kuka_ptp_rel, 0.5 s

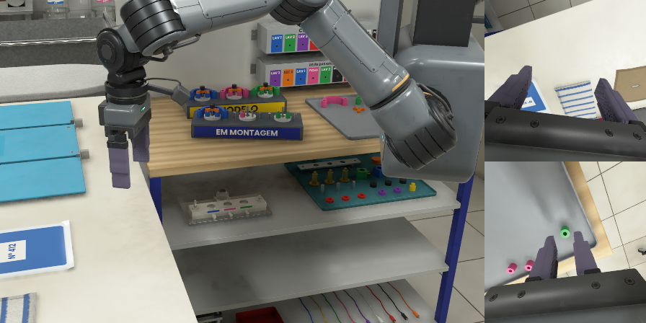R joints 45 140 -118 85 -31 37 -52, -184 -746 59, 0 0 -100, -99 -16 0, 27. L joints 138 -6 126 78 74 53 -153, 529 415 306, 0 0 -100, 0 100 0, 94. Torso joints 380. Base. Camera 190 1344 770, 14 -90 -42, -99 -17 2

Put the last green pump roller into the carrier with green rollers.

R: PTP_REL {A1 2.68, A2 -1.93, A3 -2.50, A4 -0.98, A5 0.95, A6 -1.80, A7 0.48}
